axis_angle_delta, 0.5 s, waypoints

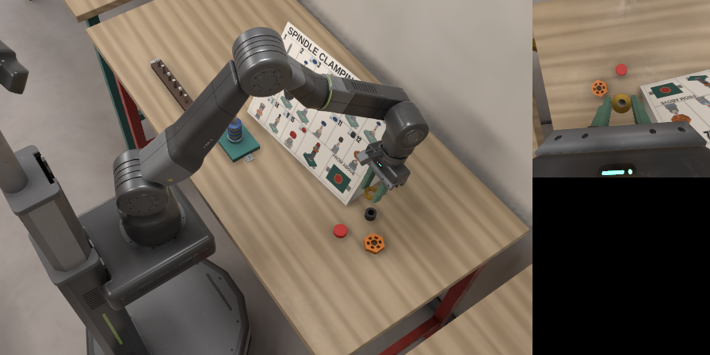R 528 -281 994, -26 1 -96, 6 100 -1, 35. Base. Camera -123 -792 2249, 31 46 -83, 83 -56 0

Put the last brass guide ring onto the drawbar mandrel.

position: -1.3 2.9 0.1; rotation: 0.95 -0.30 -0.12 0.6; gripper: 2.9
base: 0.0 0.0 -0.1
